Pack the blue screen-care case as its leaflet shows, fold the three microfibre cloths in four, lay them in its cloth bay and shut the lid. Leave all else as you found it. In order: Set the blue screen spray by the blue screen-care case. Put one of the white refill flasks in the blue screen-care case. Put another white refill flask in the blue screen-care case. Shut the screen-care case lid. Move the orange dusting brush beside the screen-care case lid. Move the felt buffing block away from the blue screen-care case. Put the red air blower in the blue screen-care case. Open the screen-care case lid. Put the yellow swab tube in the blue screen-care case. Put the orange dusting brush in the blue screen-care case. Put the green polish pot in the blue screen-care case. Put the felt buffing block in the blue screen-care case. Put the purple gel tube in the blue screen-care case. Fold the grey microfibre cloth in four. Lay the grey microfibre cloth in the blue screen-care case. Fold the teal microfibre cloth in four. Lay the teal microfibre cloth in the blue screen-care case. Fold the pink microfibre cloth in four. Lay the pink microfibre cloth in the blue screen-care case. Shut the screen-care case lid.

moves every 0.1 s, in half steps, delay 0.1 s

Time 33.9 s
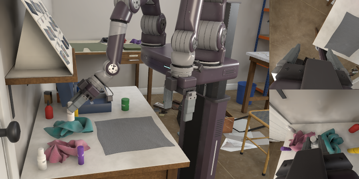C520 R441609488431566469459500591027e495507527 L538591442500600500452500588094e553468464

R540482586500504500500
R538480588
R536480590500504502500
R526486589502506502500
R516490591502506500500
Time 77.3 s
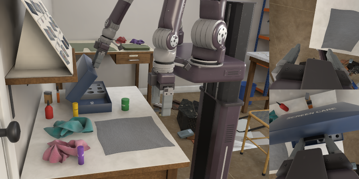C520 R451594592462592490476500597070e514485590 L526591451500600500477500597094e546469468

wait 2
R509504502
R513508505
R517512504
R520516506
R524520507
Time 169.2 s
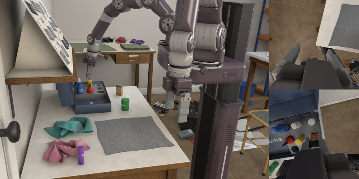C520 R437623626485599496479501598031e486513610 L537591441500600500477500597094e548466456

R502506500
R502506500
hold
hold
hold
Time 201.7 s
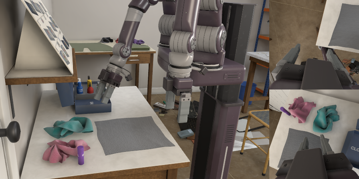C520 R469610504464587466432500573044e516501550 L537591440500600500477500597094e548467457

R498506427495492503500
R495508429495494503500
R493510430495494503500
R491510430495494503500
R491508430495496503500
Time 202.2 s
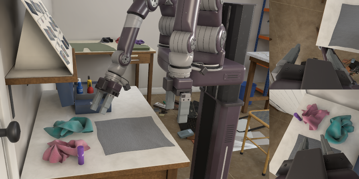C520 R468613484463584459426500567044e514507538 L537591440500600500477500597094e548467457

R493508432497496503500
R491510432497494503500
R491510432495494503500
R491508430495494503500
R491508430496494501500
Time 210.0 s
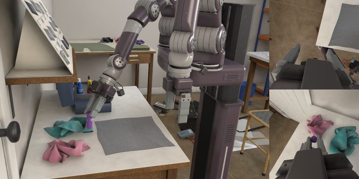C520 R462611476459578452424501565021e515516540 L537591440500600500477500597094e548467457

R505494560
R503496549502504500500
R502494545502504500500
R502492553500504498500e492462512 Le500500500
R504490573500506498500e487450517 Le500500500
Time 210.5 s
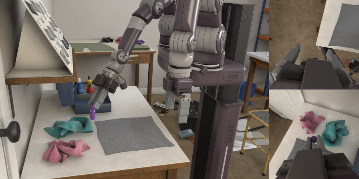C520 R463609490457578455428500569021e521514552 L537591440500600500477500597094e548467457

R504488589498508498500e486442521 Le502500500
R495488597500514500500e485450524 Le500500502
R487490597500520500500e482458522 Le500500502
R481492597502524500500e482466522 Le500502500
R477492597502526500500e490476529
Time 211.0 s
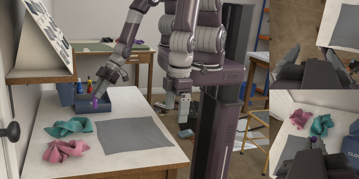C520 R462606513452578459436502577021e517502558 L537591440500600500477500597094e548467457

R477494597502526500500e486480528 Le498498498
R477494599500526502500e484482528 Le500500500
R477494599500526502500e491486535
R477492597502526500500
R479494597502528500500
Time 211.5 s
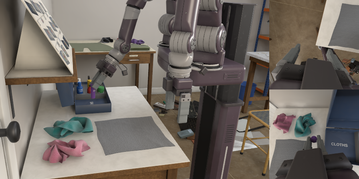C520 R456604538444578470455502589021e514496566 L537591440500600500477500597094e548467456

R479494599502528502500e482488531 Le500500502
R479494601502526502500
R481496600502526500500
R487498599502524500500
R494500600502520502500
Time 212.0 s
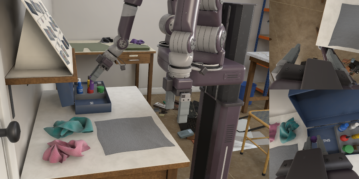C520 R451603562440578484476502597021e511493575 L537591440500600500477500597094e548467457

R498502601502520502500
R498504601502520500500
R498504601502520500500
R498502601500518500500
R497502599502518502500
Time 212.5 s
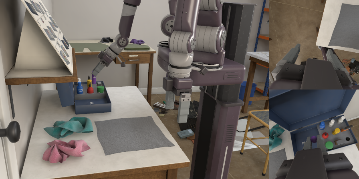C520 R450604587438578494492502600021e510493587 L537591440500600500477500597094e548467457

R498502601502520502500
R500502600502520500500
R500502600502520500500
R500504600502520500500
R499504598502520500500
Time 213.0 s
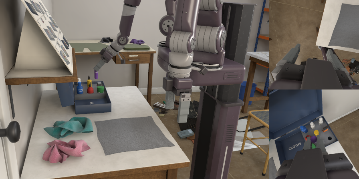C520 R450605612437578504508502600021e509494599 L537591440500600500477500597094e548467457

R500510592502518500500
R501518578502516500500
R501530551
R501542524
R500552508
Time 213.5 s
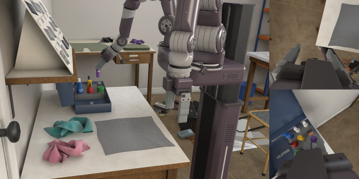C520 R450610630439578511520502598021e507499610 L537591441500600500477500597094e548467457

R500546502
R502526502
hold
hold
hold
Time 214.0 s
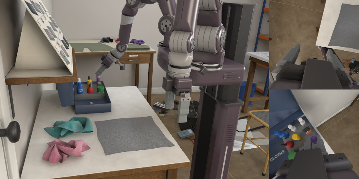C520 R450618631439578512520501598021e505507612 L537591441500600500477500597094e548467457

hold
hold
R500498498
hold
hold
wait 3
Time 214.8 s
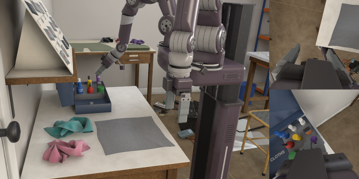C520 R450618631439578512520501598021e505507612 L537591441500600500477500597094e548467457

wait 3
R503504497
R505510495
R503512495
R502512500
R502512500
R502510500
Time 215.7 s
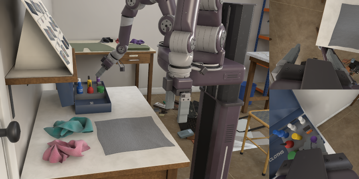C520 R450620630439578512520501598021e504509612 L537591441500600500477500597094e548467457

R502508500
R502506500
R502506500
R502506500
R502504502
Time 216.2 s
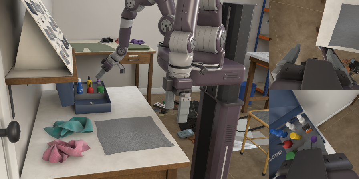C520 R450623630439578512520501598021e503511612 L537591441500600500477500597094e548467457

R502502502
R502502500
hold
hold
hold
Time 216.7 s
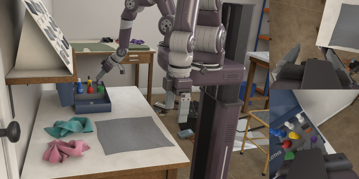C520 R450624630439578512520501598021e503513612 L537591441500600500477500597094e548467457

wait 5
R500506500
R500512500
R502516502e500516500
R502516502e502520500 Le503502503
R502516500
R502516500
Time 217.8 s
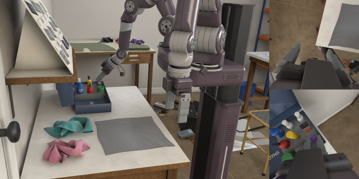C520 R450628630439578512520501598021e503516613 L537591441500600500477500597094e548467457

R502510500
hold
hold
R502502500500500500508
hold
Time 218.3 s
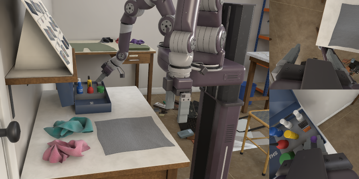C520 R450630630438578512520501598021e502518613 L537591440500600500477500597094e548467457

hold
hold
hold
hold
R510476500500504498500
R518456498499508496500
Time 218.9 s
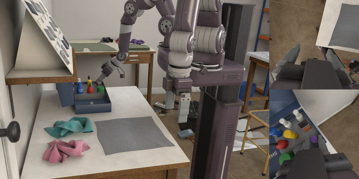C520 R450630630438578512520501598029e502518613 L537591441500600500477500597094e548467457

R522446497499510494500
R522446497499512494500
R522450497496512493500
R520458496496512491507
R515468495494516483500
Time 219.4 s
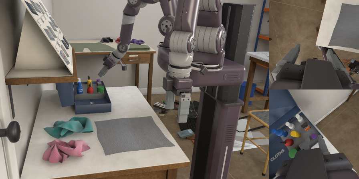C520 R455618630444581516529501596029e507505609 L537591440500600500477500597094e548467457

R515476493491518477505
R514480491488516474500
R516478488488514474503
R515478484488506474500
R515476482488500476500
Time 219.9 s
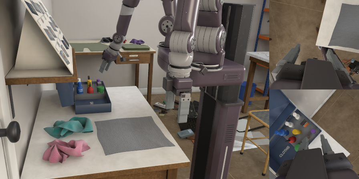C520 R459611627462591516543501590044e507495604 L537591440500600500477500597094e548467457

R513482487491498479500
R508492492
Re481492508 Le500500498
hold
Re483494508 Le500500500
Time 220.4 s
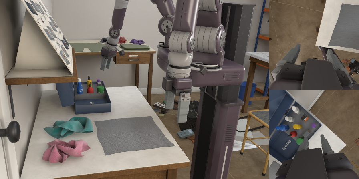C520 R461607625475596511542501591044e498487607 L537591441500600500477500597094e548467457

hold
Re484494510 Le500500502
hold
R502496498497500497503e485492507 Le500500502
R507488492494498491500
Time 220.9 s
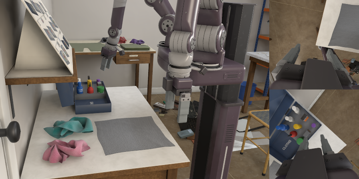C520 R461607625475596511542501591044e495485609 L537591441500600500477500597094e548467457

R515486495497500486500
R518484496497500484500
R515480484490498482503
R515474474485496477500
R513476477487496478500
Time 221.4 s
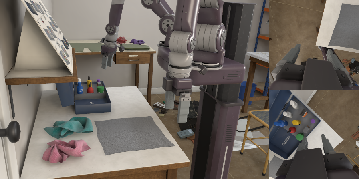C520 R464604623487599506542499591050e494482608 L537591440500600500477500597094e548467457

R508486492
R504496499497500497500
hold
hold
hold
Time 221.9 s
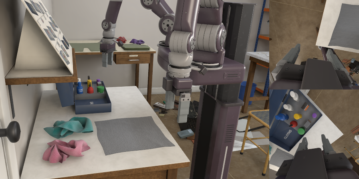C520 R466601620497600500540501591050e495480607 L537591440500600500477500597094e548467457

hold
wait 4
B497502500
B489507500
B476515500
B464522500
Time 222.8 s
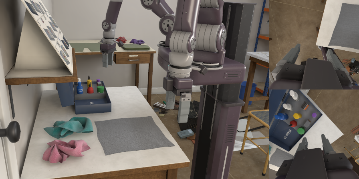C520 R467601619497600500540501591050e497480607 L538591440500600500477500597094e550467457

B455528499
B450531499
B450531499
B455528500
B464522500
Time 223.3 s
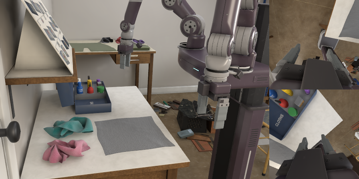C520 R494600611497600500541501591050e523480598 L565591431500600500477500597094e576467448

B476515500
B489507500
hold
hold
hold
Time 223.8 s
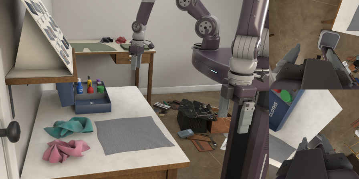C520 R506600606497600500541501591050e535480594 L577591427500600500477500597094e588467444

hold
hold
hold
hold
hold
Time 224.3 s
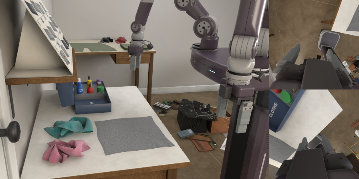C520 R506601607497600500541501591050e535480594 L577591427500600500477500597094e588467444

hold
hold
E507500
E528500
E555500
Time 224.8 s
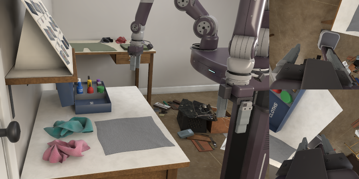C520 R505601607497600500541501591050e535480594 L576591427500600500477500597094e588467444

E574500
E573500
E551500
hold
hold
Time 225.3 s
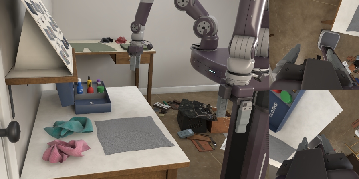C520 R505601607497600500541501591050e535480594 L576591427500600500477500597094e588467444

hold
hold
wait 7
R496500481500486500500 L481504510500510500497
R489502464500472500500 L457510519500522500500
R486504456500466500500 L446514523500528500497
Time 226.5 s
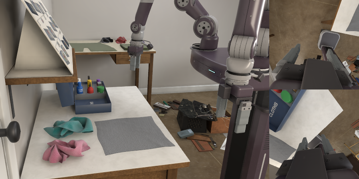C520 R505601605497600500537501593050e534480593 L575591428500600500479500598091e587467444

R486506456500466500500 L445514523500528500500
R486506456500466500500 L446512523500526502497
R486504456500466500500 L448512523502526502500
R488502456500466500500 L448514525502528502497
R488502456500466500500 L446514523500528502500
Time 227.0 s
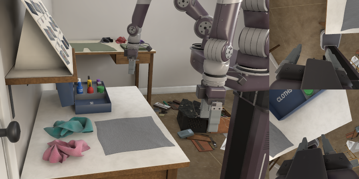C520 R501603594497600499507501600050e530482586 L561595434500600500504500600085e576471447

R486504456500466500500 L446512523500528500497
R486504456500466500500 L446512525502526500500
R486504456500468500500 L446514525502526502497
R486504456500468500500 L446512523500528502500
R487504458500466500500 L448512523500528502497
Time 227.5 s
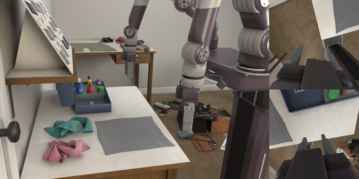C520 R497604582498600499476500597050e527483578 L546599440501600500528500596076e566475451

R487504458500466500500 L448512523500526502500
R486504456500466500500 L448514523502526502497
R486504456500466500500 L448514523502528500500
R488504456500466500500 L448512523500528500497
R488502456500466500500 L446512523500526502500
